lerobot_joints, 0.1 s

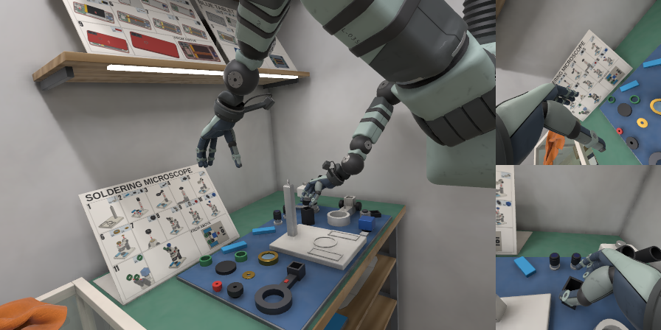R joints 104 41 33 117 0 48 -2, 524 -156 99, 33 56 -76, 86 -50 0, 32, tips 12 9 105, 13 69 105, 5 37 62, -8 33 56. L joints 151 42 38 117 51 -2 -23, 507 240 318, 0 0 -100, -100 0 0, 81, tips 13 10 103, 18 -89 104, 3 -89 105, -11 -90 102. Torso joints 779. Base. Camera 41 677 420, 65 -74 -18, -76 -65 -11
{"right_j1.pos": 104.4, "right_j2.pos": 41.4, "right_j3.pos": 33.1, "right_j4.pos": 117.0, "right_j5.pos": 0.2, "right_j6.pos": 48.3, "right_j7.pos": -2.3, "right_grip.pos": 39, "right_thumb_x.pos": 12.3, "right_thumb_y.pos": 8.9, "right_thumb_z.pos": 104.5, "right_index_x.pos": 12.7, "right_index_y.pos": 69.5, "right_index_z.pos": 105.2, "right_middle_x.pos": 5.1, "right_middle_y.pos": 36.6, "right_middle_z.pos": 62.5, "right_ring_x.pos": -8.2, "right_ring_y.pos": 33.4, "right_ring_z.pos": 55.6, "left_j1.pos": 151.4, "left_j2.pos": 42.1, "left_j3.pos": 37.9, "left_j4.pos": 116.6, "left_j5.pos": 51.1, "left_j6.pos": -1.6, "left_j7.pos": -23.3, "left_grip.pos": 100, "left_thumb_x.pos": 12.6, "left_thumb_y.pos": 10.3, "left_thumb_z.pos": 103.3, "left_index_x.pos": 17.7, "left_index_y.pos": -89.0, "left_index_z.pos": 104.3, "left_middle_x.pos": 3.4, "left_middle_y.pos": -89.5, "left_middle_z.pos": 105.3, "left_ring_x.pos": -10.6, "left_ring_y.pos": -90.1, "left_ring_z.pos": 102.1, "t1.pos": 779.0, "forward.pos": 0.0, "left.pos": 0.0, "turn_left.pos": 0.0}

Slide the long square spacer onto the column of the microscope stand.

{"right_j1.pos": 104.6, "right_j2.pos": 42.0, "right_j3.pos": 32.3, "right_j4.pos": 117.0, "right_j5.pos": -0.9, "right_j6.pos": 47.4, "right_j7.pos": -3.5, "right_grip.pos": 40, "right_thumb_x.pos": 11.9, "right_thumb_y.pos": 8.5, "right_thumb_z.pos": 104.5, "right_index_x.pos": 12.3, "right_index_y.pos": 70.0, "right_index_z.pos": 105.1, "right_middle_x.pos": 4.8, "right_middle_y.pos": 36.6, "right_middle_z.pos": 62.7, "right_ring_x.pos": -8.9, "right_ring_y.pos": 33.4, "right_ring_z.pos": 55.7, "left_j1.pos": 151.4, "left_j2.pos": 42.1, "left_j3.pos": 37.9, "left_j4.pos": 116.5, "left_j5.pos": 51.1, "left_j6.pos": -1.6, "left_j7.pos": -23.4, "left_grip.pos": 100, "left_thumb_x.pos": 12.6, "left_thumb_y.pos": 10.3, "left_thumb_z.pos": 103.3, "left_index_x.pos": 17.7, "left_index_y.pos": -89.0, "left_index_z.pos": 104.3, "left_middle_x.pos": 3.4, "left_middle_y.pos": -89.5, "left_middle_z.pos": 105.3, "left_ring_x.pos": -10.6, "left_ring_y.pos": -90.1, "left_ring_z.pos": 102.1, "t1.pos": 779.0, "forward.pos": 0.1, "left.pos": 0.0, "turn_left.pos": 0.0}
